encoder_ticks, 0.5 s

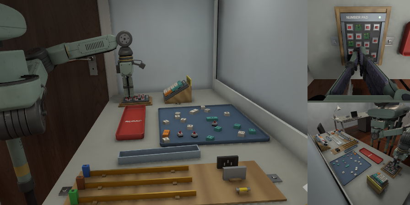R joints -108 109 78 97 70 99 11, 503 410 44, 0 0 -100, -6 -100 0, 3. Torso joints 503. Base. Camera 561 -579 288, 5 96 -29, 100 -7 -6
822,3284,2939,3153,2842,3169,2169,3,503,0,0,2048

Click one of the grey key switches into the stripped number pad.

823,3270,2956,3164,2857,3154,2166,0,502,0,0,2048
